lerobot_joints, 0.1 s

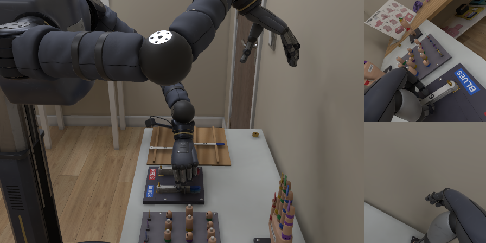R joints 93 21 -70 90 -122 95 -119, 608 -50 425, 0 0 -100, 100 0 0, 96, tips 15 -12 123, 21 106 124, 4 106 125, -13 107 122, -28 104 102. L joints 45 27 -84 99 60 -41 -20, 388 -52 30, 3 -8 -100, -7 99 -9, 9, tips 16 -30 124, 15 -63 125, 6 -44 73, -10 -41 64, -22 -40 58. Torso joints 771. Camera 449 -951 699, -5 89 -45, 100 6 0
{"right_j1.pos": 92.8, "right_j2.pos": 21.5, "right_j3.pos": -69.7, "right_j4.pos": 89.9, "right_j5.pos": -121.7, "right_j6.pos": 95.3, "right_j7.pos": -118.8, "right_grip.pos": 100, "right_thumb_x.pos": 15.0, "right_thumb_y.pos": -12.0, "right_thumb_z.pos": 123.1, "right_index_x.pos": 21.1, "right_index_y.pos": 105.6, "right_index_z.pos": 124.2, "right_middle_x.pos": 4.0, "right_middle_y.pos": 106.3, "right_middle_z.pos": 125.3, "right_ring_x.pos": -12.5, "right_ring_y.pos": 106.7, "right_ring_z.pos": 121.6, "right_little_x.pos": -28.1, "right_little_y.pos": 104.3, "right_little_z.pos": 102.2, "left_j1.pos": 45.2, "left_j2.pos": 26.9, "left_j3.pos": -83.8, "left_j4.pos": 98.9, "left_j5.pos": 60.4, "left_j6.pos": -41.2, "left_j7.pos": -19.9, "left_grip.pos": 9, "left_thumb_x.pos": 15.5, "left_thumb_y.pos": -30.0, "left_thumb_z.pos": 124.3, "left_index_x.pos": 15.1, "left_index_y.pos": -63.3, "left_index_z.pos": 125.4, "left_middle_x.pos": 6.4, "left_middle_y.pos": -43.8, "left_middle_z.pos": 72.6, "left_ring_x.pos": -9.5, "left_ring_y.pos": -40.8, "left_ring_z.pos": 64.3, "left_little_x.pos": -21.7, "left_little_y.pos": -39.8, "left_little_z.pos": 57.9, "t1.pos": 770.7}

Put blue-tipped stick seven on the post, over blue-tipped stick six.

{"right_j1.pos": 92.8, "right_j2.pos": 21.5, "right_j3.pos": -69.7, "right_j4.pos": 90.0, "right_j5.pos": -121.7, "right_j6.pos": 95.3, "right_j7.pos": -118.8, "right_grip.pos": 100, "right_thumb_x.pos": 14.9, "right_thumb_y.pos": -12.0, "right_thumb_z.pos": 123.1, "right_index_x.pos": 21.1, "right_index_y.pos": 105.6, "right_index_z.pos": 124.2, "right_middle_x.pos": 3.9, "right_middle_y.pos": 106.3, "right_middle_z.pos": 125.3, "right_ring_x.pos": -12.6, "right_ring_y.pos": 106.7, "right_ring_z.pos": 121.6, "right_little_x.pos": -28.2, "right_little_y.pos": 104.3, "right_little_z.pos": 102.2, "left_j1.pos": 45.8, "left_j2.pos": 27.4, "left_j3.pos": -83.4, "left_j4.pos": 100.3, "left_j5.pos": 60.5, "left_j6.pos": -42.2, "left_j7.pos": -19.1, "left_grip.pos": 9, "left_thumb_x.pos": 15.7, "left_thumb_y.pos": -29.7, "left_thumb_z.pos": 124.4, "left_index_x.pos": 15.2, "left_index_y.pos": -64.1, "left_index_z.pos": 125.4, "left_middle_x.pos": 6.3, "left_middle_y.pos": -43.8, "left_middle_z.pos": 73.7, "left_ring_x.pos": -9.5, "left_ring_y.pos": -40.8, "left_ring_z.pos": 65.4, "left_little_x.pos": -21.6, "left_little_y.pos": -39.9, "left_little_z.pos": 58.1, "t1.pos": 770.8}
